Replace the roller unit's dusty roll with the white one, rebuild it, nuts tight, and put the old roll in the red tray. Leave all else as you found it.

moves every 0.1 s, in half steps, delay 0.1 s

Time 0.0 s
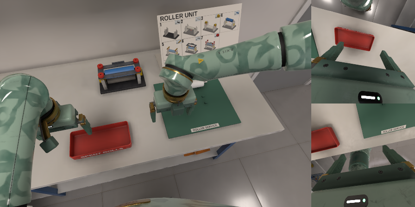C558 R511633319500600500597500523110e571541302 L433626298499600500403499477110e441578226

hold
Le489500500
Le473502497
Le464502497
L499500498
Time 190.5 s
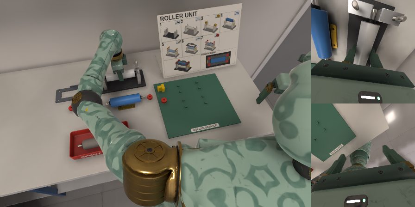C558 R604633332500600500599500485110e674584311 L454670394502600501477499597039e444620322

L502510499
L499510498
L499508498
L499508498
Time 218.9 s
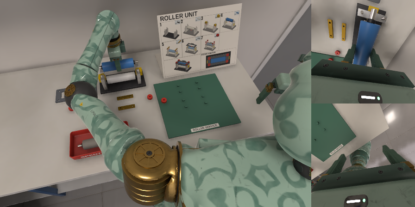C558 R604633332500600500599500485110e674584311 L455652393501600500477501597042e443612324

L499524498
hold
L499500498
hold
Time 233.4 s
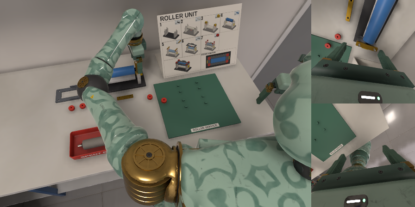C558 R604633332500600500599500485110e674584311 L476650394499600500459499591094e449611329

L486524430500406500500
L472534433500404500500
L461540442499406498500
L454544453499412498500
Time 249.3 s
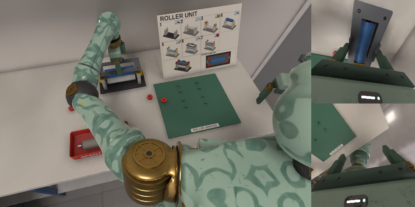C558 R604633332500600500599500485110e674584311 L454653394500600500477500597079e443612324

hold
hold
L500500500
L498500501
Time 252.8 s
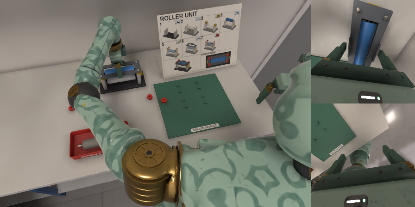C558 R604633332500600500599500485110e674584311 L454657395500600500477500597094e444613324

L509452490
L521446477
L547464450
L571488428500500500500
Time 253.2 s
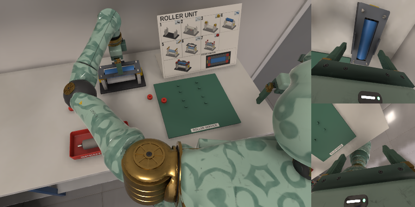C558 R604633332500600500599500485110e674584311 L457648392500600500477500597094e442609323

L586510418
L594522421
L601532434
L605538445
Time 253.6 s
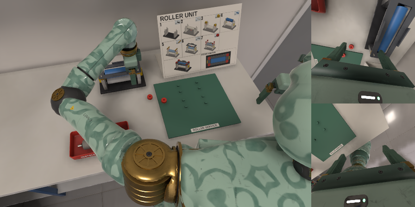C558 R604633331500600500599500485110e674584311 L474648376499600502477498597094e436609317

L606540457
L602542465
L585544476
L568546482e538538520
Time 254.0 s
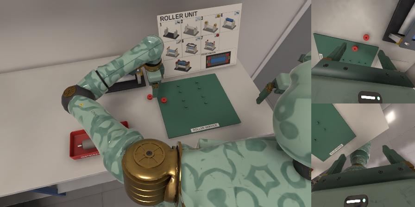C558 R604633332500600500599500485110e674584311 L499658366499600501477499597094e444615323

L548548486e530540510
L529546491
L511538496
L503526497
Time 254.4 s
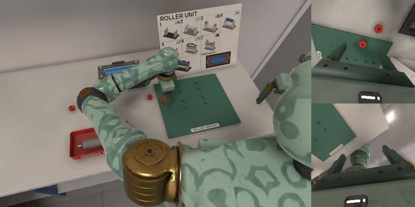C558 R604633332500600500599500485110e674584311 L508668364499600500477500597094e448622324

L499512498
hold
L500500500
hold
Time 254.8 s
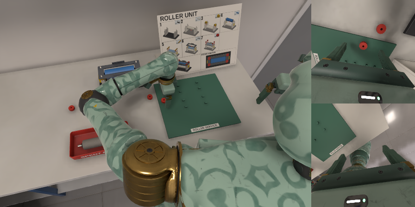C558 R604633332500600500599500485110e674584311 L508671364500600500477500597094e448623324

hold
L500500500500500500460
L500508500500500500460
L499518498500500500460
L499524498500500500483
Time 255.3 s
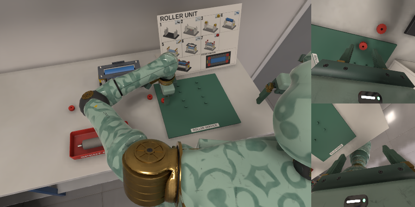C558 R604633332500600500599500485110e674584311 L508672364500600500477500597054e449624324

L500524500
L500520500
L499514498
hold
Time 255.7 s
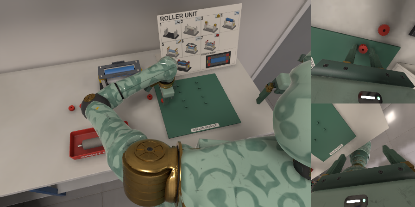C558 R604633332500600500599500485110e674584311 L508677364500600500477500597037e449626323

hold
L500500500
hold
L500498500500500500463
hold
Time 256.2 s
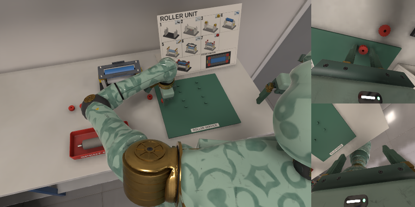C558 R604633332500600500599500485110e674584311 L508678364500600500477500597037e449627322

hold
hold
L500498500
L498484501
L495468504500498500500
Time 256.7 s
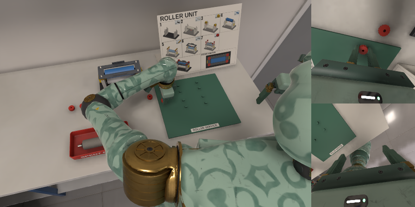C558 R604633332500600500599500485110e674584311 L508677364500600500477500597026e449627323

L485458512500488500500
L477456519500474500500
L476464522500444500500
L476472520500416500500
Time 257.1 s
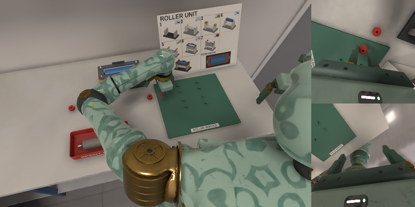C558 R604633332500600500599500485110e674584311 L504669368500600500463500593026e447621324

L471472526500400500500e491472504
L467468530498398501500e493472505
L460464535499398503500
L459462537501398502500
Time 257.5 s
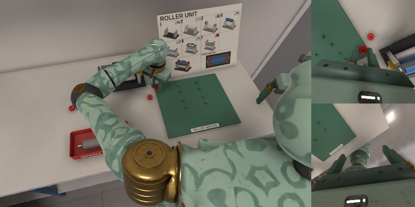C558 R604633332500600500599500485110e674584311 L498662374500600500410500543026e445615325

L460462537501396502500
L460462535501396502500
L459462537501396502500
L460464537500396500500
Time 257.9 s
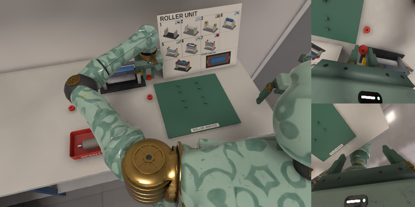C558 R604633332500600500599500485110e674584311 L489654382500600500406499467026e444606326

L465468533501398502500
L471476524501406502500
L479482519503414501500
L482488515503426501500
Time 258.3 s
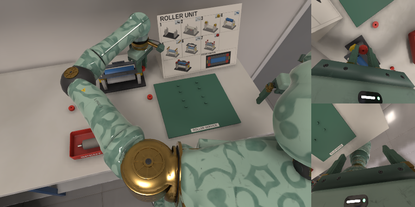C558 R604633332500600500599500485110e674584311 L482648388500600499453499412026e444599327

L479494517500450500500
L476500520500474500500
L482510515
L492518507
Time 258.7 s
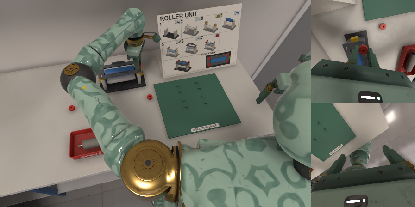C558 R604633332500600500599500485110e674584311 L477648392500600499484499401026e445597328

L498514501
hold
L499500498500498500500
hold
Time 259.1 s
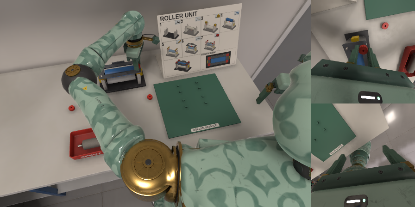C558 R604633332500600500599500485110e674584311 L477650393500600500484500401026e445598328

hold
L502498499
hold
hold
hold
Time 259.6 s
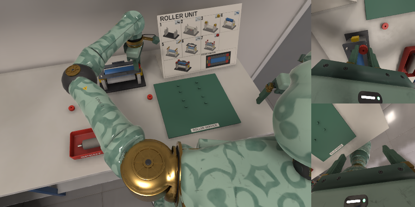C558 R604633332500600500599500485110e674584311 L477650393500600500485500401026e445598328

L500502500
L502506499
L502508499
L502510499
L500510500501500502500
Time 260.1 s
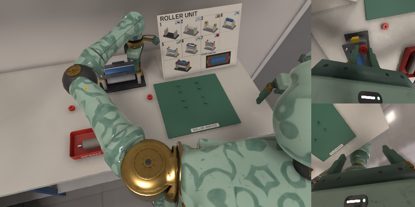C558 R604633332500600500599500485110e674584311 L477652393500600499485499401026e445599328

L500510500
L500498500500500500500
hold
hold
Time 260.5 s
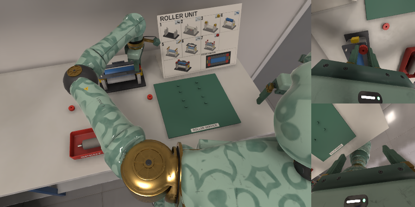C558 R604633331500600500599500485110e674584311 L477652393499600500485500401026e446599328

hold
hold
L499500498
L500500500
L499502503
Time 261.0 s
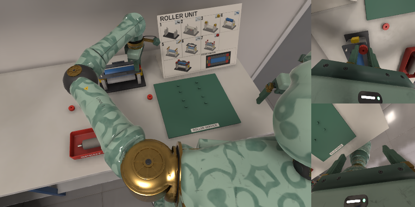C558 R604633332500600500599500485110e674584311 L477652393500600500485500401026e445599328

hold
L498504501
L497504499
L497504497
L496504495
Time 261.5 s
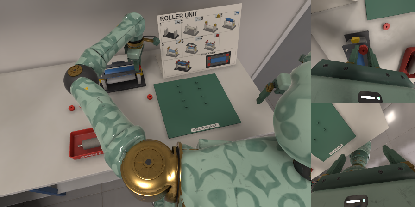C558 R604633331500600500599500485110e674584311 L477652393500600500485500401026e446599328

L498504494
L500504494
L502502495
L504500499
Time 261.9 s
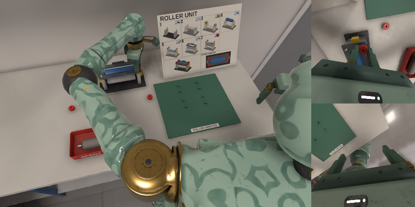C558 R604633332500600500599500485110e674585311 L477653392500600500485500401026e445599328

L506500498
L506502500
L505502502
L505502502
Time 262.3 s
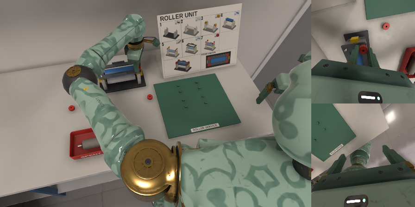C558 R604633332500600500599500485110e674584311 L477653392499600500485500401026e445599328

L503502503
hold
L503500501
L502500499
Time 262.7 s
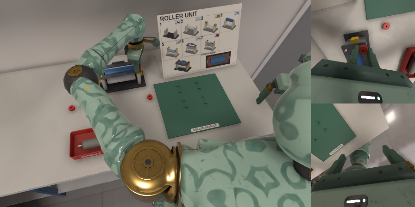C558 R604633331500600500599500485110e674584311 L477653393499600499485499401026e446599328

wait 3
L502500499
hold
L500504500
L500506500
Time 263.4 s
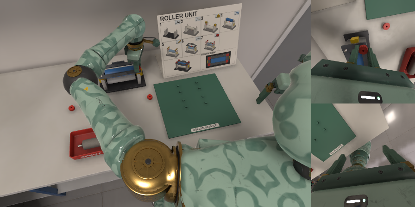C558 R604633332500600500599500485110e674584311 L477654393499600500485499401026e445600328

L500508500
L502506499
hold
L500500500
hold
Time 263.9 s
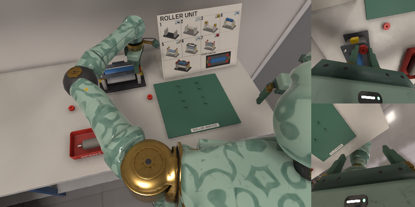C558 R604633331500600500599500485110e674584311 L477654392500600500485500401026e445600328

hold
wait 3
L502500499499546498500
L502500499499592498500
L502500499499608498500
